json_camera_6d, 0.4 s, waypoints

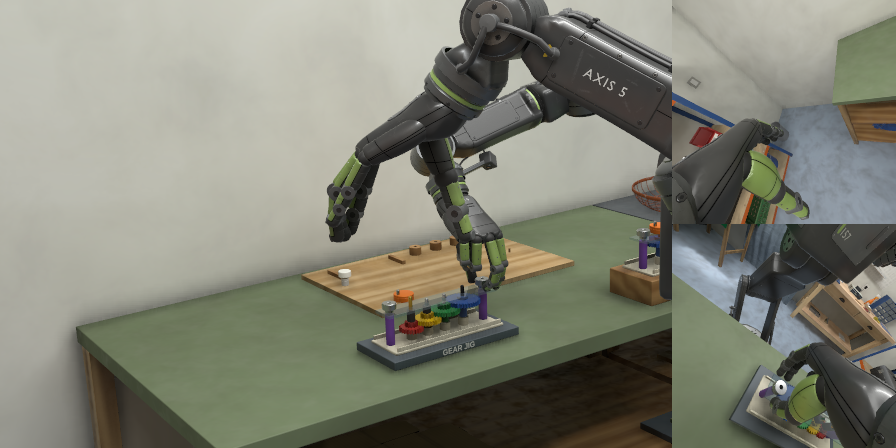R 235 88 1807, 5 96 26, 51 20 -83, 32, tips 15 23 124, 23 70 126, 7 70 125, -9 40 66, -21 39 59. L 67 3 1081, 6 96 27, 94 3 -34, 96, tips 15 12 123, 21 -106 124, 4 -106 125, -13 -107 122, -28 -104 102. Base. Camera 1517, -6 -96 -26
{"right": {"position": [0.235, 0.088, 1.807], "rotation": [0.856, -0.180, 0.485, 0.515, 0.198, -0.834], "gripper": 0.032, "thumb": [0.015, 0.023, 0.124], "index": [0.023, 0.070, 0.126], "middle": [0.007, 0.070, 0.125], "ring": [-0.009, 0.040, 0.066], "little": [-0.021, 0.039, 0.059]}, "left": {"position": [0.067, 0.003, 1.081], "rotation": [0.337, -0.270, 0.902, 0.940, 0.035, -0.340], "gripper": 0.096, "thumb": [0.015, 0.012, 0.123], "index": [0.021, -0.106, 0.124], "middle": [0.004, -0.106, 0.125], "ring": [-0.013, -0.107, 0.122], "little": [-0.028, -0.104, 0.102]}, "base": [0.000, 0.000, 0.000]}

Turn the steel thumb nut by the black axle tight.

{"right": {"position": [0.236, 0.088, 1.808], "rotation": [0.866, -0.176, 0.469, 0.498, 0.206, -0.842], "gripper": 0.016, "thumb": [0.015, 0.031, 0.124], "index": [0.023, 0.059, 0.126], "middle": [0.006, 0.061, 0.125], "ring": [-0.009, 0.040, 0.066], "little": [-0.021, 0.039, 0.059]}, "left": {"position": [0.066, 0.003, 1.081], "rotation": [0.337, -0.269, 0.902, 0.940, 0.036, -0.340], "gripper": 0.096, "thumb": [0.015, 0.012, 0.123], "index": [0.021, -0.106, 0.124], "middle": [0.004, -0.106, 0.125], "ring": [-0.013, -0.107, 0.122], "little": [-0.028, -0.104, 0.102]}, "base": [0.000, 0.000, 0.000]}
